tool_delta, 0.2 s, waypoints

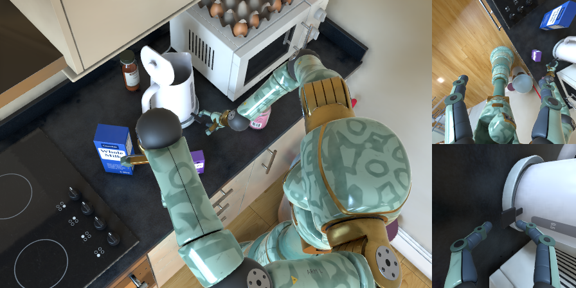R 35 1219 728, -56 72 40, -59 -69 42, 29, tips 0 -20 96, 0 20 97. L -50 735 316, 0 100 0, -8 0 100, 83, tips 0 50 96, 0 -49 97. Camera 1270, 5 88 47, 100 -6 0

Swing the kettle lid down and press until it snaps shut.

R501516478500500500500i500500500 L500500500500500500500
